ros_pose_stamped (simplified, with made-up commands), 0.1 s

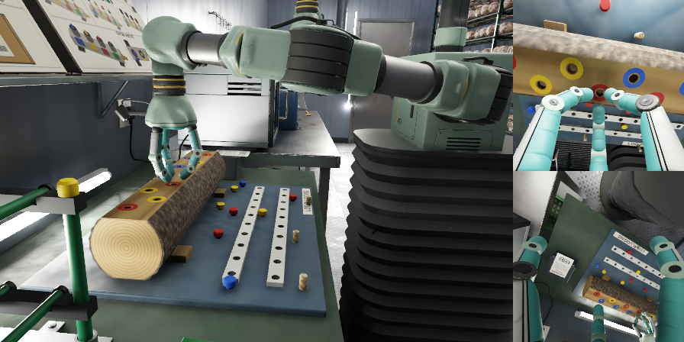R 362 -124 338, 0 0 -100, 0 100 0, 142, tips 0 -82 147, 71 41 147, -71 41 147. L 616 285 139, 0 0 -100, 62 -78 0, 20, tips 0 18 147, 15 -8 147, -16 -9 146. Base. Camera 392 957 331, 9 -96 -26, -100 -10 2
right_pose: {position: {x: 0.3619, y: -0.1241, z: 0.3378}, orientation: {x: 0.000, y: -1.000, z: 0.000, w: 0.002}}
right_gripper: {position: 0.1421}
right_thumb: {thumb_x: 0.0000, thumb_y: -0.0818, thumb_z: 0.1467}
right_index: {index_x: 0.0707, index_y: 0.0408, index_z: 0.1467}
right_middle: {middle_x: -0.0707, middle_y: 0.0408, middle_z: 0.1467}
left_pose: {position: {x: 0.6164, y: 0.2848, z: 0.1387}, orientation: {x: -0.945, y: -0.328, z: 0.001, w: 0.001}}
left_gripper: {position: 0.0197}
left_thumb: {thumb_x: 0.0000, thumb_y: 0.0179, thumb_z: 0.1467}
left_index: {index_x: 0.0152, index_y: -0.0083, index_z: 0.1470}
left_middle: {middle_x: -0.0161, middle_y: -0.0088, middle_z: 0.1461}
base: {forward: 0.0000, left: 0.0000, turn_left: 0.000}

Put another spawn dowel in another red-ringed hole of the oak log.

right_pose: {position: {x: 0.3619, y: -0.1243, z: 0.3377}, orientation: {x: 0.000, y: -1.000, z: 0.000, w: 0.002}}
left_pose: {position: {x: 0.5958, y: 0.2990, z: 0.1415}, orientation: {x: -0.958, y: -0.288, z: 0.002, w: 0.001}}
left_gripper: {position: 0.0261}
left_thumb: {thumb_x: 0.0000, thumb_y: 0.0209, thumb_z: 0.1467}
left_index: {index_x: 0.0190, index_y: -0.0110, index_z: 0.1471}
left_middle: {middle_x: -0.0190, middle_y: -0.0104, middle_z: 0.1461}
base: {forward: 0.0001, left: 0.0000, turn_left: 0.000}
